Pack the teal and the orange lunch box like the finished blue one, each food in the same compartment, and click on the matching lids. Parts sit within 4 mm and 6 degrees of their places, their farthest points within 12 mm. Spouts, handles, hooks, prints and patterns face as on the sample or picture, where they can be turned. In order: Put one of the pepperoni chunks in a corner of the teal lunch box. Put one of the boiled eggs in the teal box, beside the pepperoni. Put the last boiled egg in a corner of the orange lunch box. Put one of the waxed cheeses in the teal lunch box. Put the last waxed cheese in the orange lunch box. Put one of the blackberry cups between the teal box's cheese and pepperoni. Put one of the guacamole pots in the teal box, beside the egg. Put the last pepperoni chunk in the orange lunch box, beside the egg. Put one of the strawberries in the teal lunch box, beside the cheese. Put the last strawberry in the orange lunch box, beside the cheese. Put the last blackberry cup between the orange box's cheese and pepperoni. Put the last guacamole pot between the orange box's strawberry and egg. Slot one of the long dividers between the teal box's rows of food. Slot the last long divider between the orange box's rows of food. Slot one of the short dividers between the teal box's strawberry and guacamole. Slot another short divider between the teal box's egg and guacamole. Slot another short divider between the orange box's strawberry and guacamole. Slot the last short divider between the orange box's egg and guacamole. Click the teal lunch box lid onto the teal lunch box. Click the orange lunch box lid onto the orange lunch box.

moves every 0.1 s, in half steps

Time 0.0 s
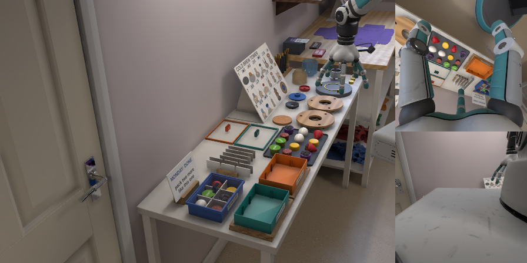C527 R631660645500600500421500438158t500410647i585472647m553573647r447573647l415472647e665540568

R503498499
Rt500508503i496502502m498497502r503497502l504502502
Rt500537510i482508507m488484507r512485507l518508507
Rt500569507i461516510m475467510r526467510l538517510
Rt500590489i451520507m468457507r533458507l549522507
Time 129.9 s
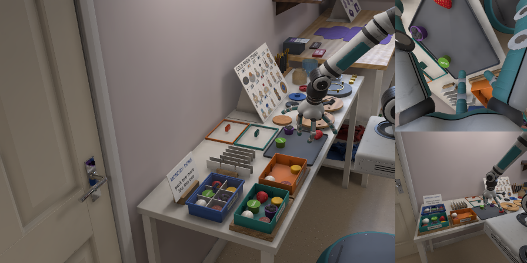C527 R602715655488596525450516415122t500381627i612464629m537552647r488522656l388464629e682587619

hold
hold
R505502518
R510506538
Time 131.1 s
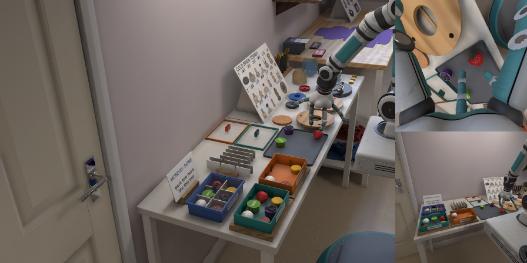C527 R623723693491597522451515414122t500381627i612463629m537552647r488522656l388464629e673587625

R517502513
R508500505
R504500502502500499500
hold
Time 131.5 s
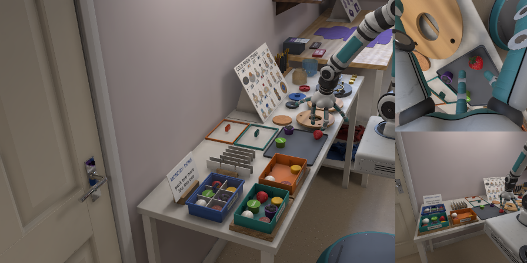C527 R625723694491597523451516414122t500381627i612464629m537552647r488522656l388464629e673587626

hold
R502502499502506496500
R503504498505512492500
R505510497507520488500
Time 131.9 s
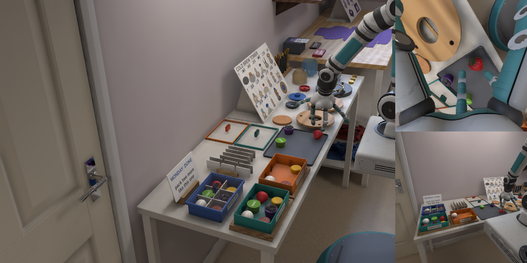C527 R625724694497597525446520418122t500381627i612463629m537552647r488522656l388464629e672587626

R507514496508526486500
R503520498508520490500
R502530499506512494500
R502532499
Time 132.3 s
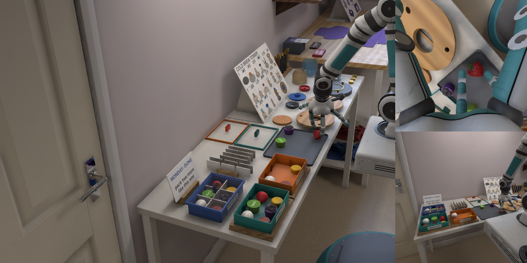C527 R626729693507595530438528427122t500381627i612464629m537552647r488522656l388464629e666588631

R502526499
R502516499
hold
hold
Rm499498500
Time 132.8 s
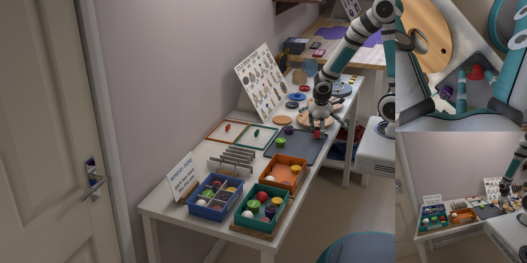C527 R626732693507595530438528427122t500381627i612464629m537552647r488522656l388464629e663589634

Rm494491500
hold
hold
Rm495493499
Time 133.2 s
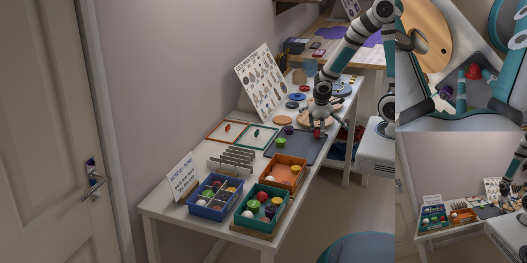C527 R626732693507595530438528427117t500381627i612464629m533545647r486521656l388464629e663589634

Rm493492499
Rm492492499
Rm491494499
Rm492496499
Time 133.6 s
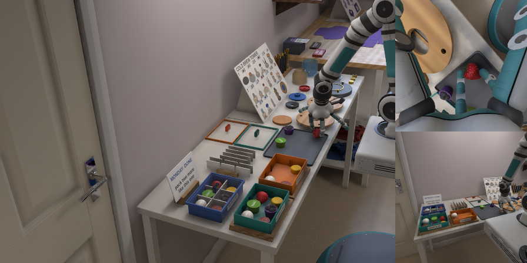C527 R626732693507595530438528427114t500381627i612464629m530540647r484520656l388464629e663589634

Rm493499499
hold
hold
Rm505505500
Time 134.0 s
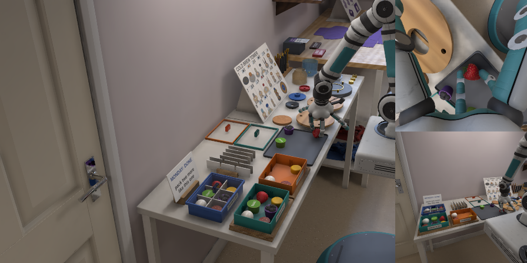C527 R626732693507595530438528427114t500381627i612464629m529542647r484520656l388464629e663589634

Rm508507500
Rm509508500
Rm505504500
Rm499498500
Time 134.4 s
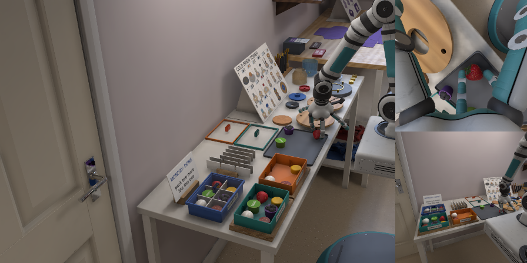C527 R626732693507595530438528427121t500381627i612464629m537549647r487522656l388464629e663589634

Rm496496500
hold
Rm497498500
Rm497498500
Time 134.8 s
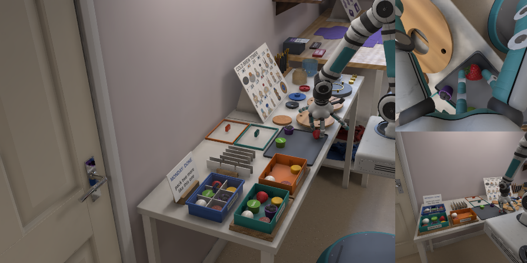C527 R626732693507595530438528427118t500381627i612464629m534546647r487522656l388464629e663589634

Rm496496500
Rm495495500
Rm494495499
hold
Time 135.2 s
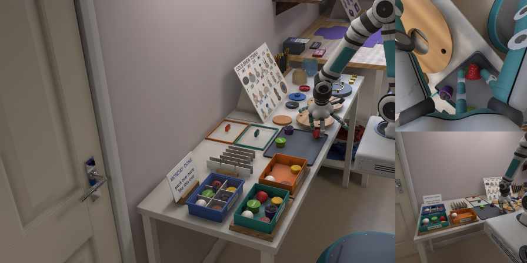C527 R626732693507595530438528427115t500381627i612464629m531543647r486521656l388464629e663589634

hold
Rm497499499
Rm499501500
hold
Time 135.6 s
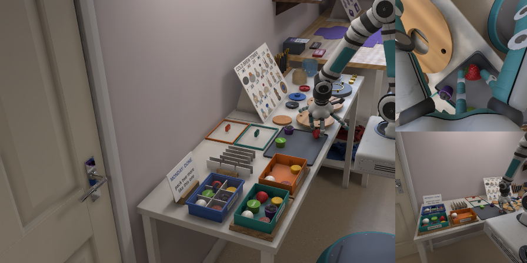C527 R626732693507595530438528427116t500381627i612464629m531544646r485521656l388464629e663589634

R503498501
R503486501m501501500
R500468500m502500501
R498440497m503500501
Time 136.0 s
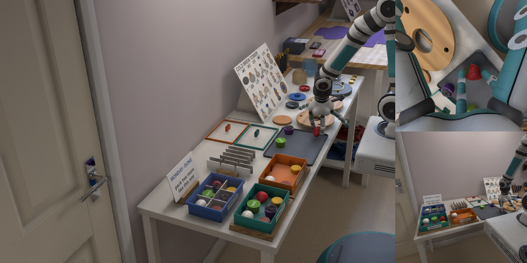C527 R626727693507595530438528427117t500381627i612464629m533545647r487522656l388464629e666588631

R492418488
R470434460500502500500m500499500
R446466430m498500499
R456490445
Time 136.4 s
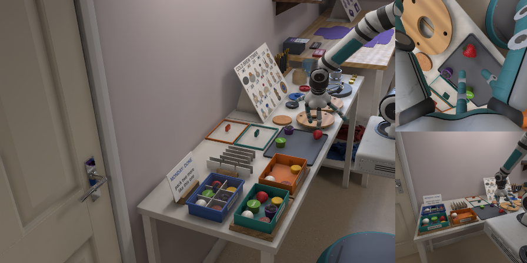C527 R618716683507595530437528427117t500381627i612464629m533545647r488522656l388464629e675587622

R484500479
hold
hold
hold
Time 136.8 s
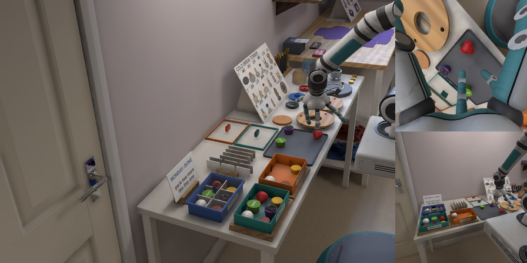C527 R618716682508595530437528427117t500381627i612464629m532545646r488522656l388464629e675587622

R508504512498494504500
R515512524494486506500
R523518533492480510500
R526522540491476513500
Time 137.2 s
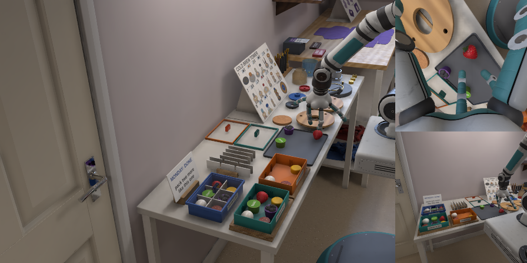C527 R621719687499597526445521419117t500381627i612464629m532545646r488522656l388464629e675587622

R526520540493476512500
R520516532497484507500
R514512522500492504500
R508506512
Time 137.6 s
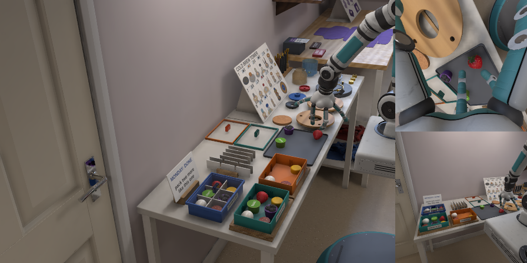C527 R624723693491597523453516413117t500381627i612464629m532545646r488522656l388464629e673587625

R505502504500500500500
hold
R501498502
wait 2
Rm505506500
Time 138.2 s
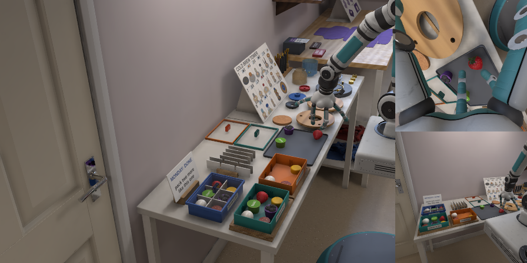C527 R625723694491597523453516413117t500381627i612464629m532545646r488522656l388464629e673587626

hold
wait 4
Rm500501500
hold
hold
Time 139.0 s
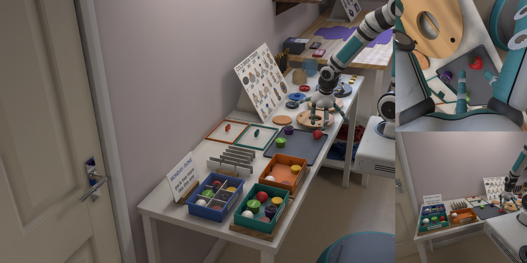C527 R625723694491597523453516413122t500381627i612464629m537551646r488522656l388464629e673587626

R501512502
R501526502
R500536500
R498538501
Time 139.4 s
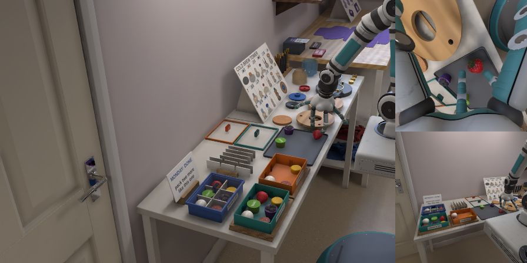C527 R624728694491597523453516413122t500381627i612464629m537551646r488522656l388464629e670588630

R500532500
R502522499
R502510499
hold
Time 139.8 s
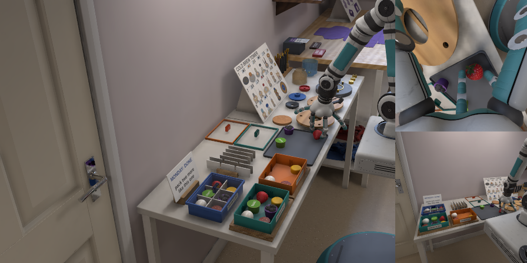C527 R624733694491597523453516413122t500381627i612464629m537551646r488522656l388464629e666589634

hold
Rm494492500
hold
hold
Rm497495500
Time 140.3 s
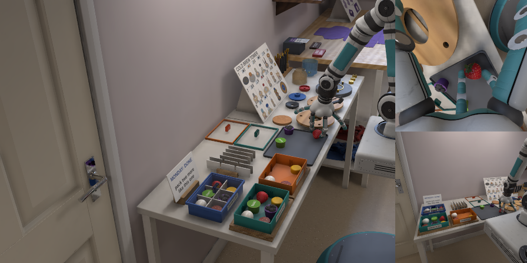C527 R624733694491597523453516413117t500381627i612464629m533545647r487521656l388464629e666589634

Rm495493500
Rm494492500
Rm493493500
hold
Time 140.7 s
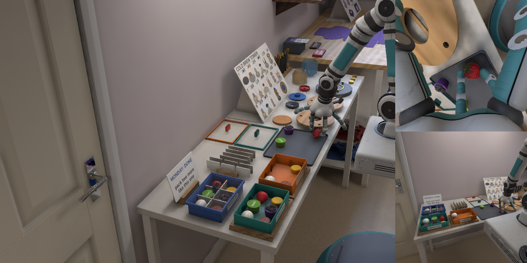C527 R624733694491597523453516413114t500381627i612464629m531541647r485520656l388464629e666589634

Rm495498499
hold
hold
R501484502
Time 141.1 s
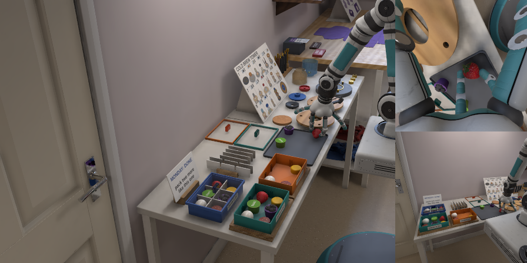C527 R624733694491597523453516413113t500381627i612464629m530541647r484520656l388464629e666589634

R501466502
R500436496
R491418487
R469436456
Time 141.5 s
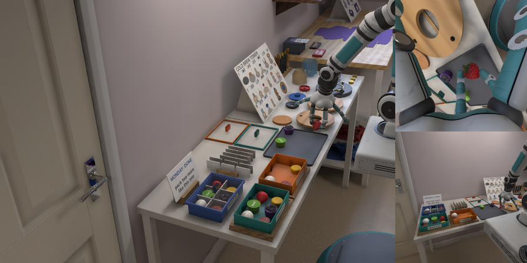C527 R623720693491597523453516414113t500381627i612464629m529541647r484520656l388464629e674587624

R444470424498502501500
R433490410
R432498408498504501500
R431500406
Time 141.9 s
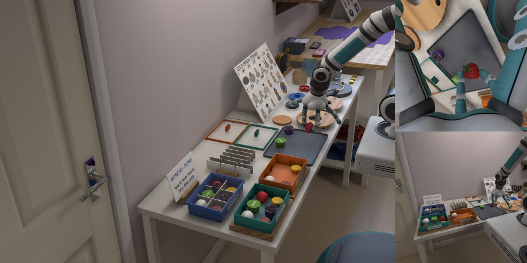C527 R610716674492597523451516415113t500381627i612464629m529541647r484520656l388464629e679587619

R429500408498502501500
R431502406497502499500
R431502406497502499500
R430502405498502501500
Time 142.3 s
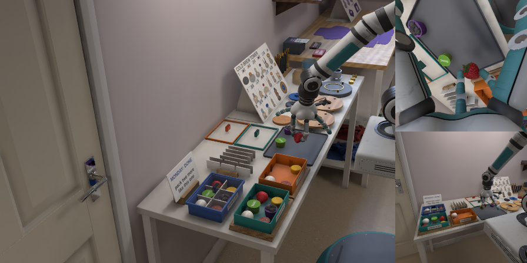C527 R595716653493597524449517416113t500381627i612464629m529541647r484520656l388464629e672587621

R431500406498502501500
R435500413498502501500
R441502422497502502500
R460508445
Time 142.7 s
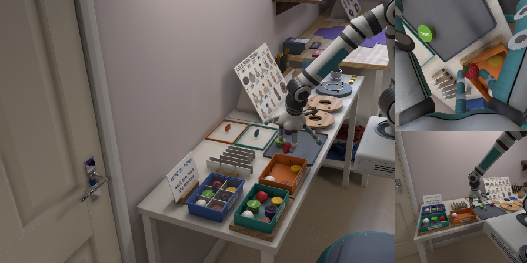C527 R580716634493597524447517417113t500381627i612464629m529541647r484520656l388464629e661588620

R479510471
R492508488
R499504498
R501502502
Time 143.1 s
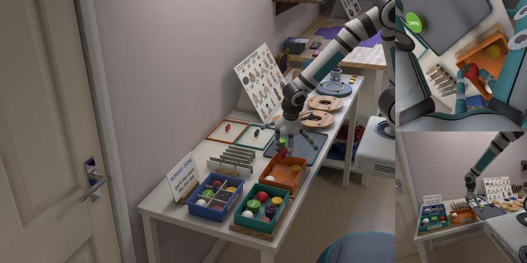C527 R577718630492597523447516416113t500381627i612464629m529541647r484520656l388464629e657589619

hold
hold
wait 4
R504498502
hold
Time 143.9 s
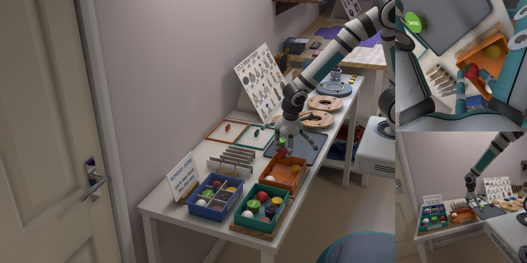C527 R577718630492597523447515416113t500381627i612464629m529541647r484520656l388464629e657589619

hold
hold
R501516502502504499500
R501534502502508499500
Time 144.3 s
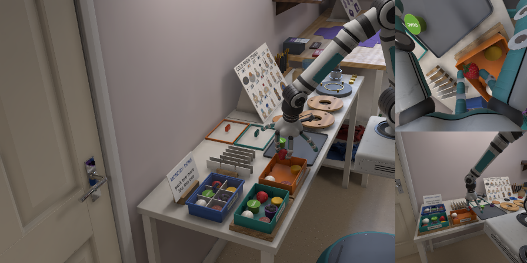C527 R577721630493597524446516418113t500381627i612464629m529541647r484520656l388464629e656590619

R500546500
R501548502
R501538502
R499522503
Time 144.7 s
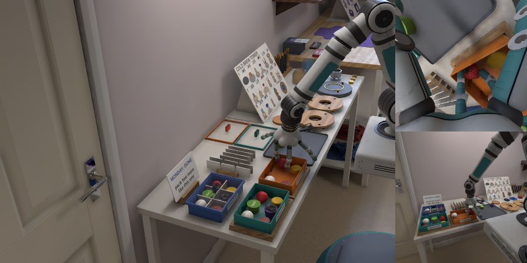C527 R577730630494597524445517418113t500381627i612464629m529541647r484520656l388464629e648592619

R499508503
hold
hold
Rm507510500
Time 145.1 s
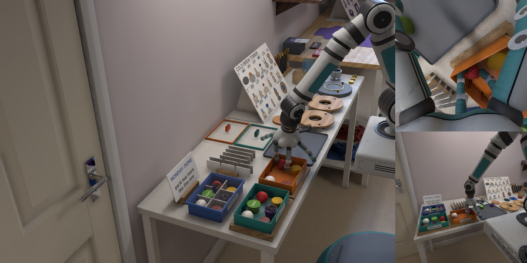C527 R576731631494597524445516418114t500381627i612464629m530541647r484520656l388464629e646593619

Rm508511500
Rm508511500
Rm508511499
hold
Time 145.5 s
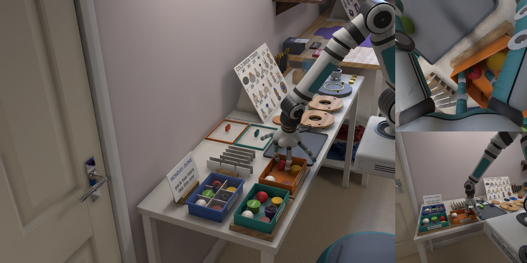C527 R576731631494597524445516418125t500381627i612464629m540555647r487522656l388464629e646593619

Rm504505500
hold
hold
hold
R501488502
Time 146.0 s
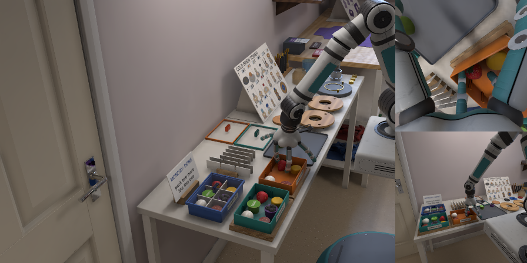C527 R576731631494597524445516418128t500381627i612464629m542558647r487522656l388464629e646593619

R501474502
R502450499496500498500
R499436491491496496500
R492452472476490492500
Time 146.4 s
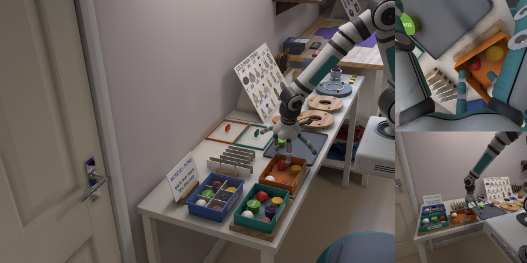C527 R576721630495598520446514417128t500381627i612464629m542558647r487522656l388464629e654590619

R485478455464484488500
R484502460470488491500
R493514478483494496500
R499512491
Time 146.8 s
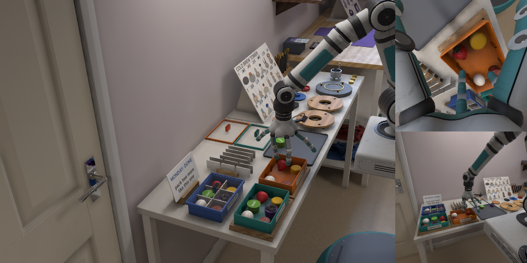C527 R573721621500600500453500412128t500381627i612464629m542558647r488522656l388464629e650591620

R502506499
hold
hold
hold
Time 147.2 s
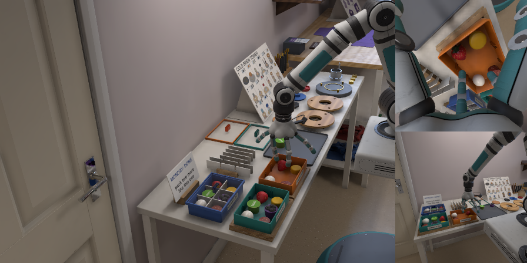C527 R573721621500600500454500411128t500381627i612464629m542558647r488522656l388464629e650591620

R502512503
R502526503498500501500
R501534502
R503536501
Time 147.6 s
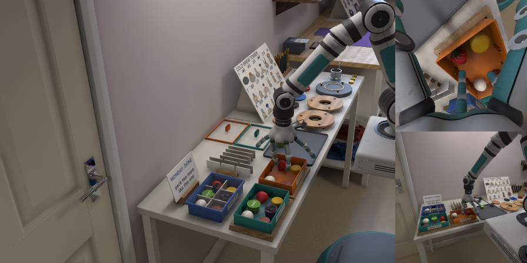C527 R573728621500600499453499411128t500381627i612464629m542558647r488522656l388464629e646593621

R503530501
R503520501
R504508502
hold
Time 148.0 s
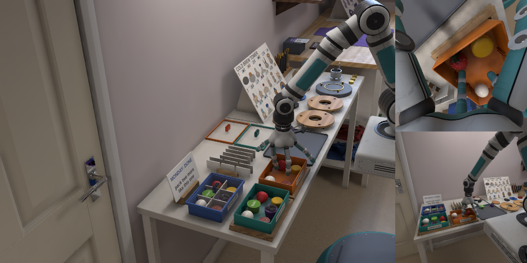C527 R573732621500600499454499411128t500381627i612464629m542558647r488522656l388464629e643594621

R506498501
R506498498
hold
R503498501
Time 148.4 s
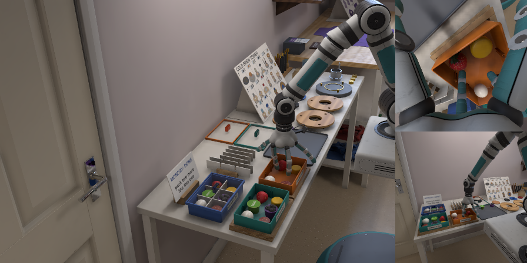C527 R574732621500600499454499411128t500381627i612464629m542558647r488522656l388464629e643594621

R501498502
R499496503
R501486502
R501468502
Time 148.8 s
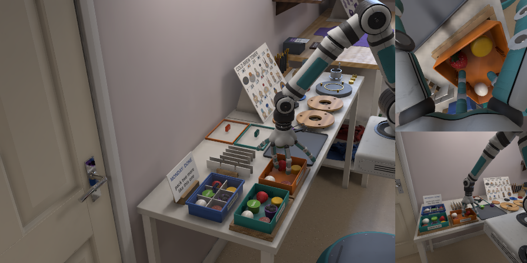C527 R573730621500600499454499411128t500381627i612464629m542558647r488522656l388464629e644594621

R503440501
R503422501
R503432501
R501456502
